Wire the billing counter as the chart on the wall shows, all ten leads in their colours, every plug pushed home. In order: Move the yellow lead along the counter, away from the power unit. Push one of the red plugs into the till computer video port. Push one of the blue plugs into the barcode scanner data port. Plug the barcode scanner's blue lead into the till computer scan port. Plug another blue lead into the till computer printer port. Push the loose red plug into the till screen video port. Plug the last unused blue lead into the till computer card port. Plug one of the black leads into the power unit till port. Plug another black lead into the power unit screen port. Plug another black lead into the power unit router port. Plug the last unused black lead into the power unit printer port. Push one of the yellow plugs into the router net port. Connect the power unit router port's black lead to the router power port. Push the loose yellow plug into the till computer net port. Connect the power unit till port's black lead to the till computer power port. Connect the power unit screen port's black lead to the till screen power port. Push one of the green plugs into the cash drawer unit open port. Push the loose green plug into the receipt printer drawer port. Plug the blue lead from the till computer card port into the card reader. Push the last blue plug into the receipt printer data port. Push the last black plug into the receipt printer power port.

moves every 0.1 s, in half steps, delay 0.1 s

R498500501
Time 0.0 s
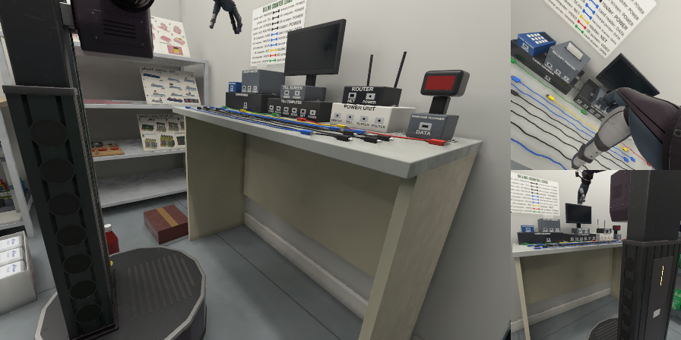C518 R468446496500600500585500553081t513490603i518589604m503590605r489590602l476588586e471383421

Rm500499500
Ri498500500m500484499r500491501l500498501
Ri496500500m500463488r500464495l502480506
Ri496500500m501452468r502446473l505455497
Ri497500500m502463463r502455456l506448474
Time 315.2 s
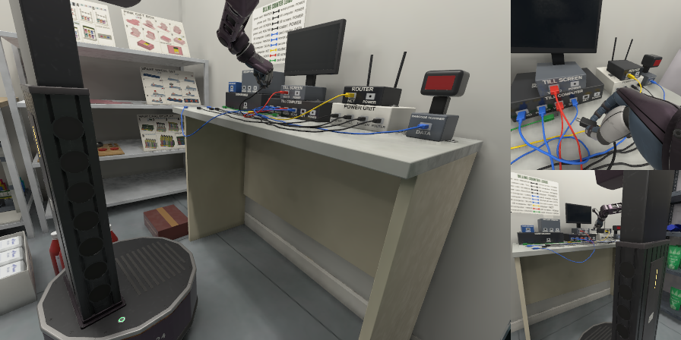C518 R509493473513583554598498481001t513529604i513549605m506538552r492536547l482535543e488441391

R574496417500530500500
R574496417500530500500
R574496417500530500500
R571498416500528500500
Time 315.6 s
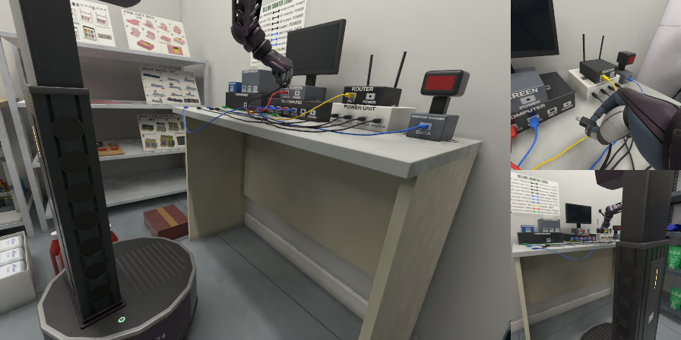C518 R524492457523583551592498461002t513529604i513549605m506538552r492536547l482535543e488433382

R574496417500528500500
R574496417500530500500
R576496422500530500500e502472490
R582498429500530500500e504484498
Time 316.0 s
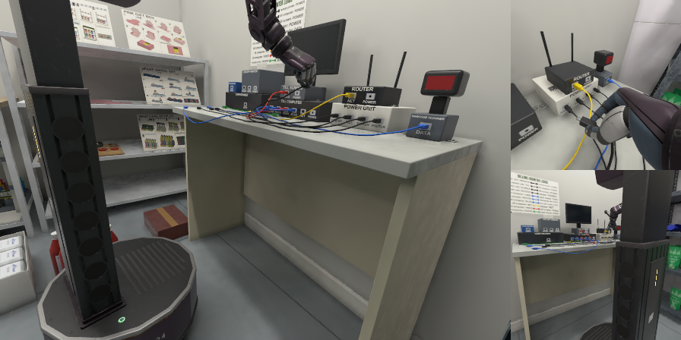C518 R539492440532583546583499444001t513529604i513549605m506538552r492536547l482535543e487426377

R591500444499530503500e509502514
R599502461497530504500
R602504472497528504500
R599506480496526502500
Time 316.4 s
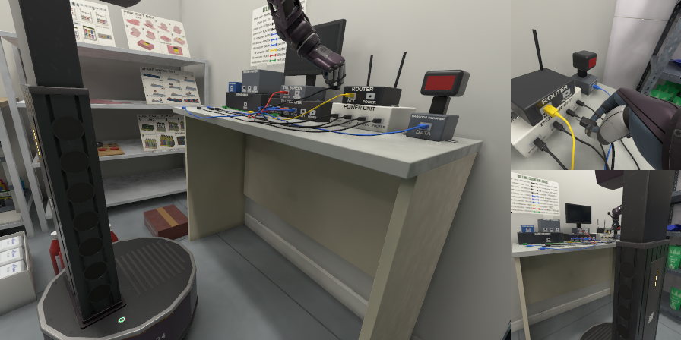C518 R558492429539584538570500428001t513529604i513549605m506538552r492536547l482535543e489425380

R585510493496520502500
R564514505498514501500
R539514513
R519510513
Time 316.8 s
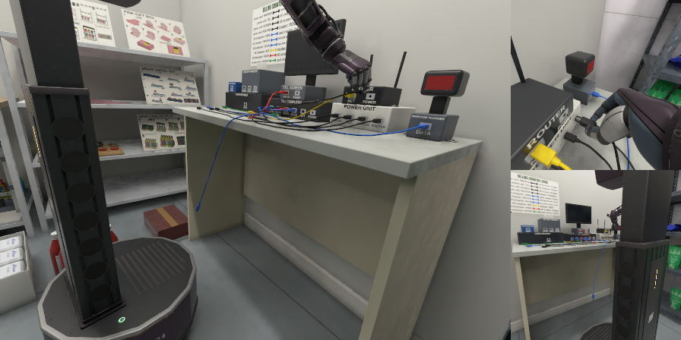C518 R574495428542585532560500420001t513529604i513549605m506538552r492536547l482535543e492433391

R507506510
hold
hold
R498498501
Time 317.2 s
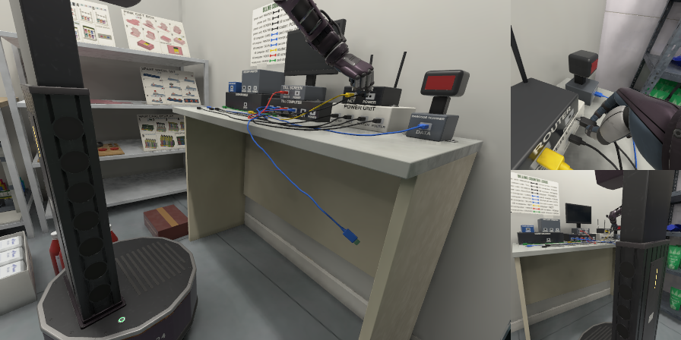C518 R576496429542585532560500420001t513529604i513549605m506538552r492536547l482535543e493436395

hold
hold
hold
hold
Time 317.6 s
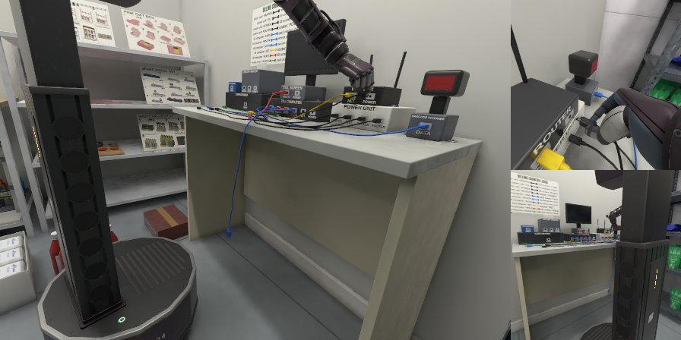C518 R576496429542585532560500420001t513529604i513549605m506538552r492536547l482535543e493436395

hold
hold
hold
hold
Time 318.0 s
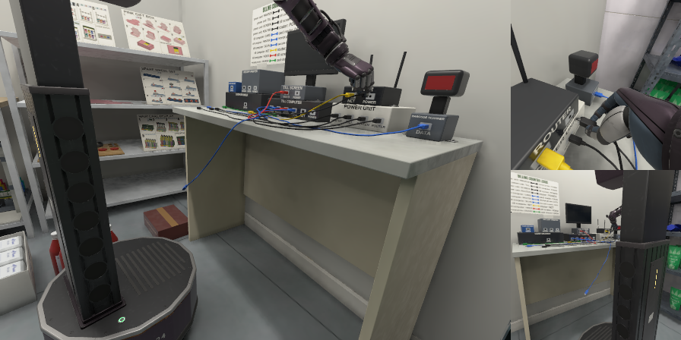C518 R576496429542585532560500420001t513529604i513549605m506538552r492536547l482535543e493436395

hold
hold
hold
R502498504497502504500
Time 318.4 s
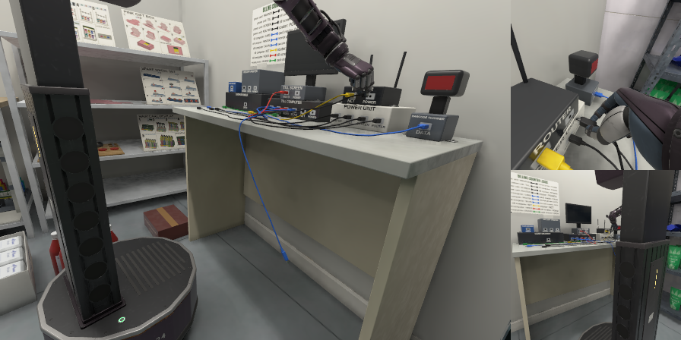C518 R576496429542585532560500420001t513529604i513549605m506538552r492536547l482535543e493436395

R508498507494502507500
R510500511494502507500
R510500511
R509498509500502500500
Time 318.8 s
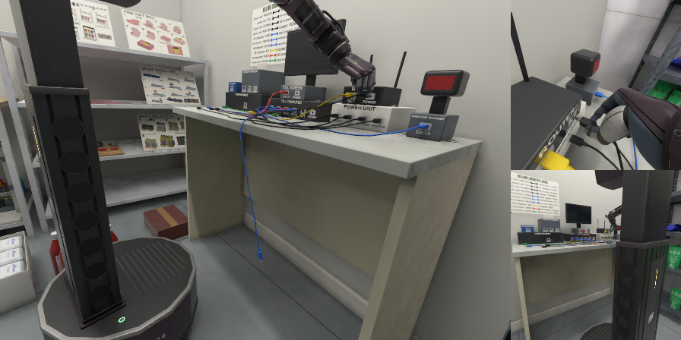C518 R578497431540587529559500420001t513529604i513549605m506538552r492536547l482535543e494436399

R506496508
R503498507499506498500
R502498508500508500500
R503498507500506500500
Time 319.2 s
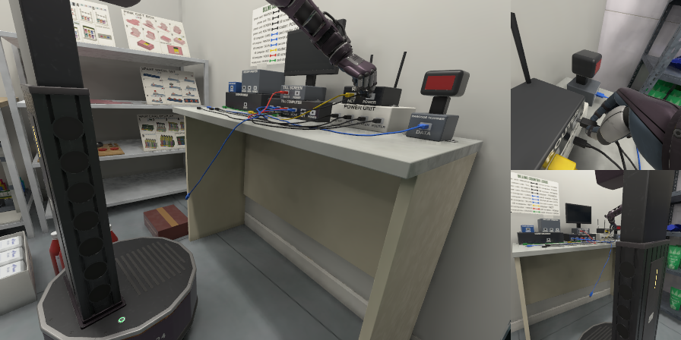C518 R579496432541587528557500418001t512529604i513549605m506538552r492536547l482535543e494437403

R503498505500504500500
hold
hold
hold
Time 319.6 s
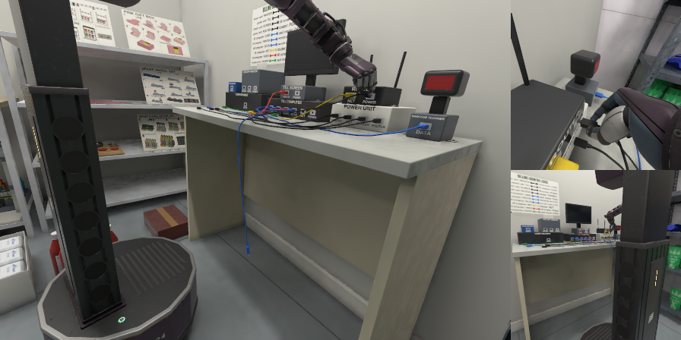C518 R580496432541587527555500416001t511530604i513549605m506538552r492536547l482535543e495438404

Rt503509498i502488496
hold
hold
Rt504510497i502489496
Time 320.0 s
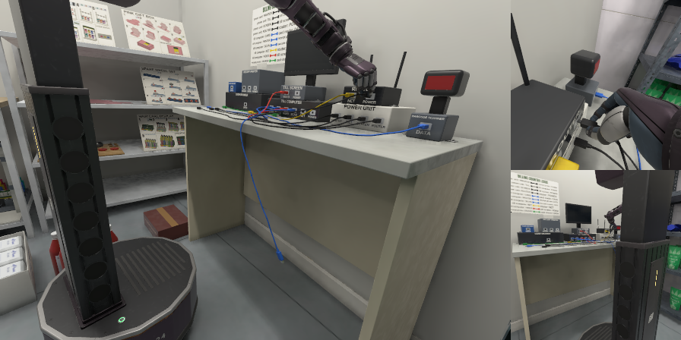C518 R580496432541587527555500416002t511529604i513549605m506537552r492536547l482535543e495438404

Rt504511496
R501502506500502500500t504518493i503482492m500500501
R502502510500506500500t505522491i504479490
R507502514500508500500i503477489
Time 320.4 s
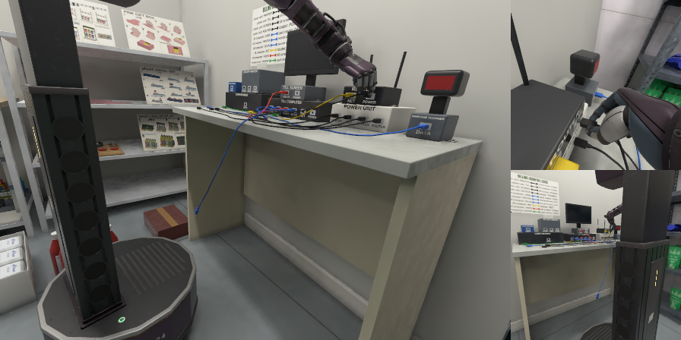C518 R580496432542587525553499415000t512530604i517549605m506537553r492536547l482535543e495438405

R508502518502510499500i501477488
R509500520502508499500m500500499
R510502517500506500500
R510502517t509521491i505478489
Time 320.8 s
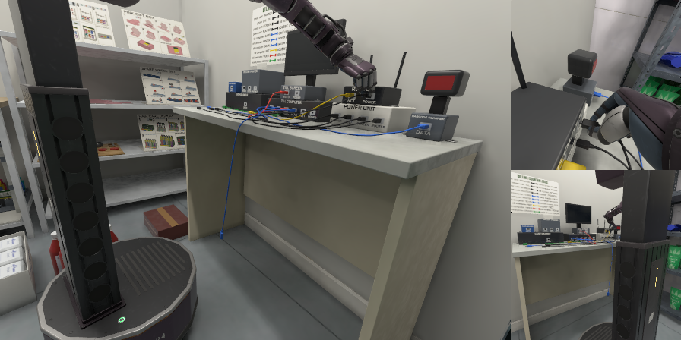C518 R581496433543587523548500413000t509530604i513548605m506537553r492536547l482535543e495438409

hold
R508504516502500499500
hold
hold
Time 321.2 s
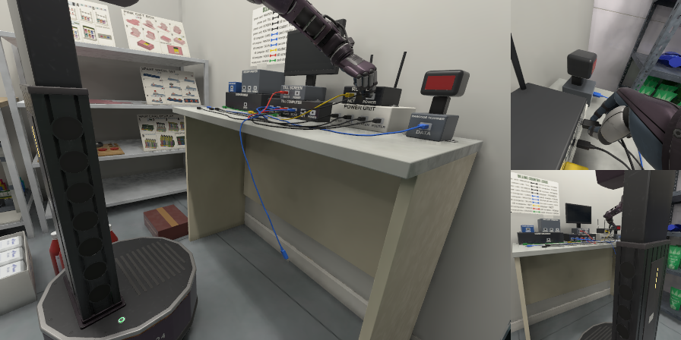C518 R581496433543587522547499412000t509531603i513549605m506537552r492536547l482535543e495439412

Rt511520492
hold
hold
hold
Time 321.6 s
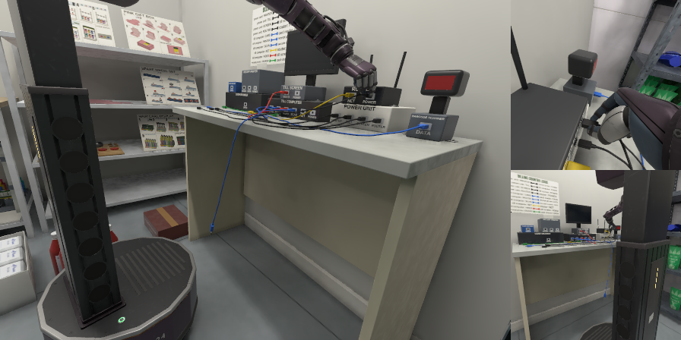C518 R581496433543587522547499412000t510531603i513549605m506537552r492536547l482535543e495439412

R503498512502500499500t510522490i505476488
R504498514502502499500t511523490i505475488
R503498516502504499500
R503498516501504497500t511523489
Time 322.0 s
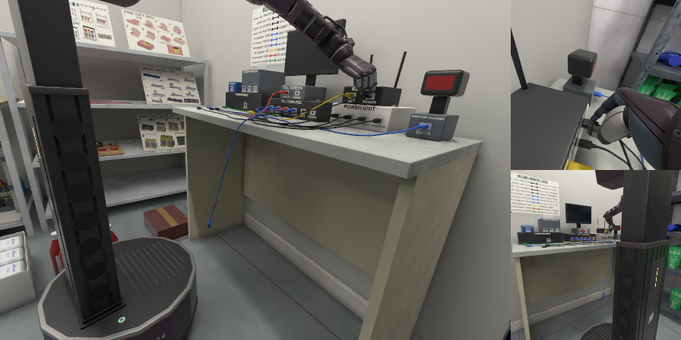C518 R581496434543587522546500411000t510531603i513549605m506537552r492536547l482535543e495439413

R503500516
R505502515500502500500
R507504514
R508506512t511521490
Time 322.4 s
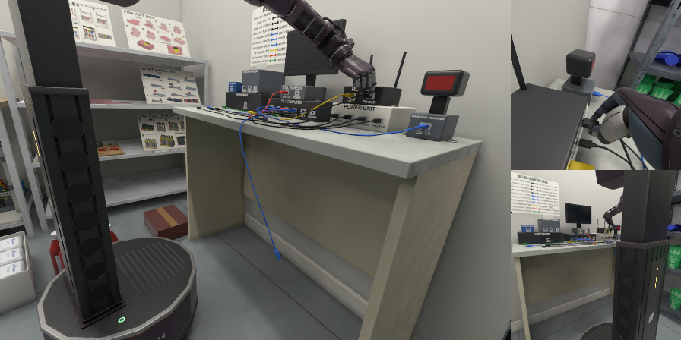C518 R581496434544587520543499410000t510532603i513550606m506537552r492536547l482535543e495439415

R510506511
R509504509
R510502511t512521490i506474486
R510500513
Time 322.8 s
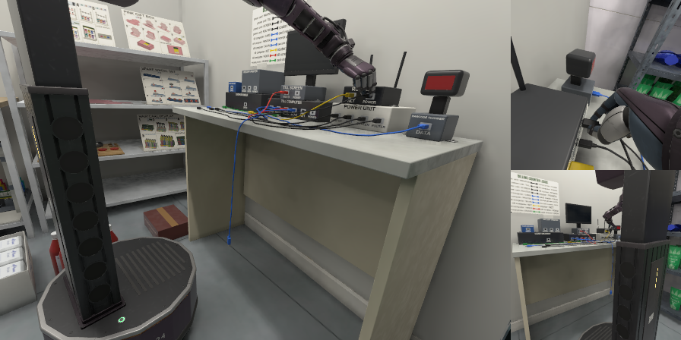C518 R581497434544587520543499410000t510532603i513549605m506537552r492536547l482535543e495439415

R509500514
R508502516t506523490i505475488
hold
hold
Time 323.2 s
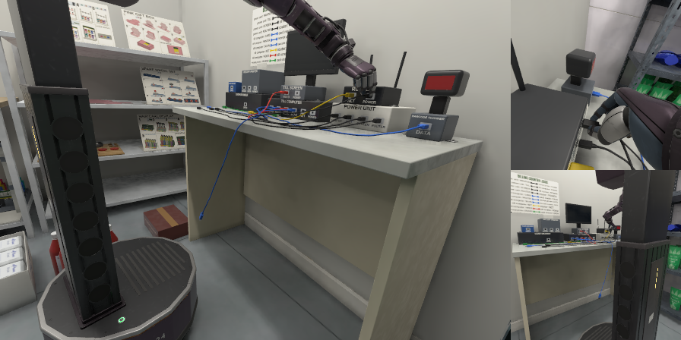C518 R582496434544588520543499410000t509531603i513549605m506537552r492536547l482535543e496439416

hold
Ri505473486
hold
hold
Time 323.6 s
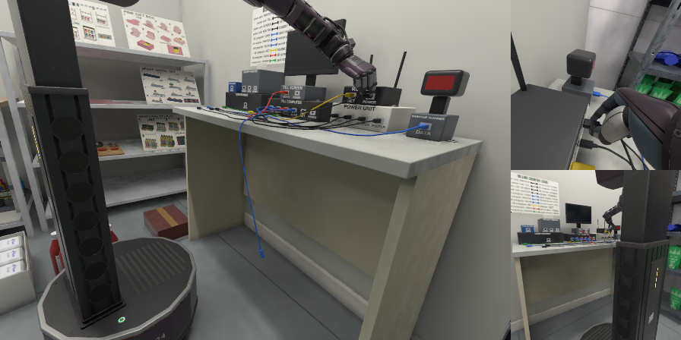C518 R582496434544587520543499410000t507532603i513550606m506537552r492536547l482535543e496439416

hold
hold
hold
Rt510521490
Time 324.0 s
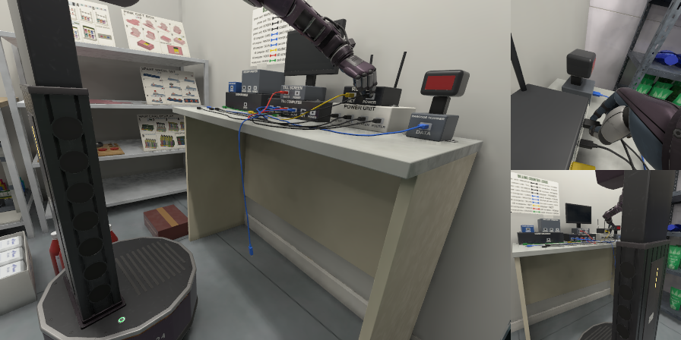C518 R582496434544588520543499410000t507532603i514550606m506537552r492536547l482535543e496439416

hold
hold
hold
hold
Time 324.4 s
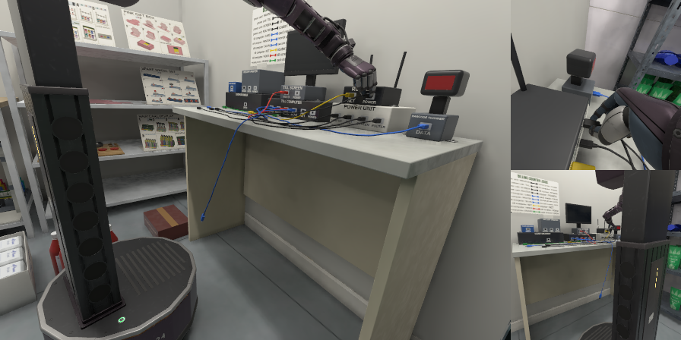C518 R582496434544588520543499410000t508532602i514550606m506537552r492536547l482535543e496439416

hold
hold
hold
Rt511521491
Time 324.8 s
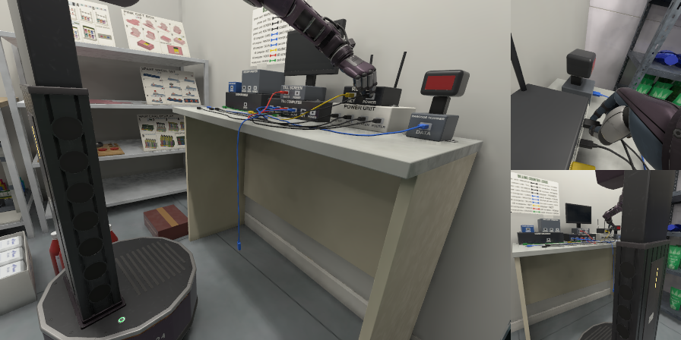C518 R582496434544588520543499410000t508532602i514550606m506537552r492536547l482535543e496439416

hold
hold
hold
hold
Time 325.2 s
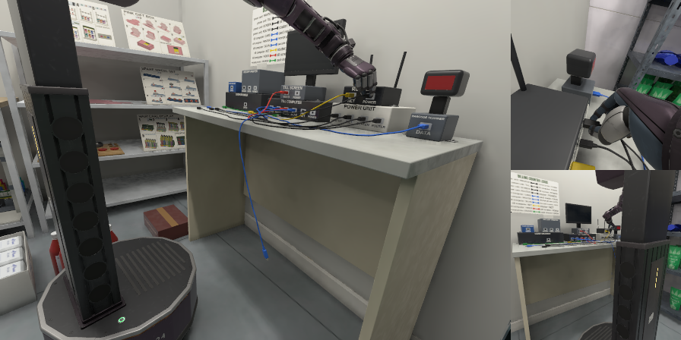C518 R582496434544588520543499410000t508532603i514550606m506537552r492536547l482535543e496439416

hold
hold
hold
hold
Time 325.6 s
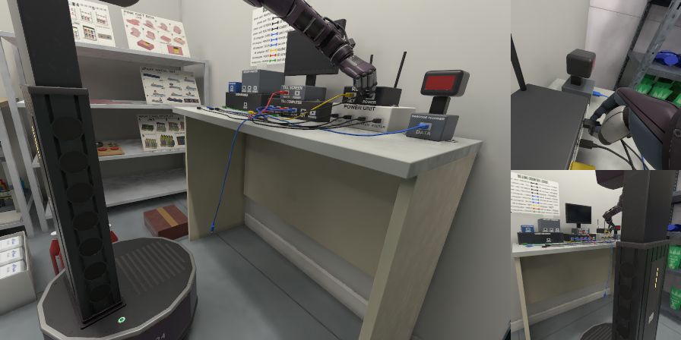C518 R582496434544588520543499410000t508532603i514550605m506537552r492536547l482535543e496439416

hold
Rt512522490i505474486
hold
hold
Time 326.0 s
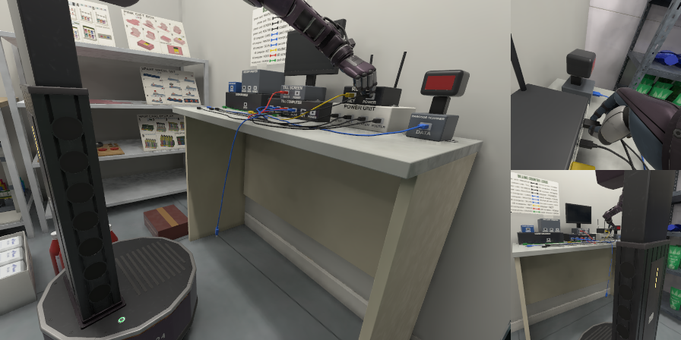C518 R582496434544588520543499410000t508532603i513549605m506537552r492536547l482535543e496439416

hold
hold
Ri505475487
hold
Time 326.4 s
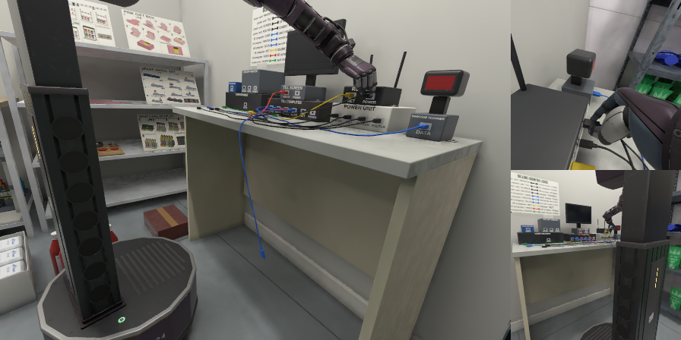C518 R582496434544588520543499410000t508532603i513550605m506537552r492536547l482535543e496439416

hold
hold
hold
hold
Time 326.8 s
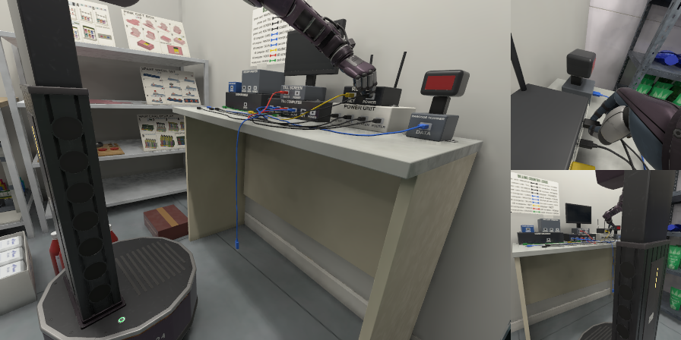C518 R582496434544588520543499410000t508532603i513550605m506537552r492536547l482535543e496439416

hold
hold
Rt513522490
hold
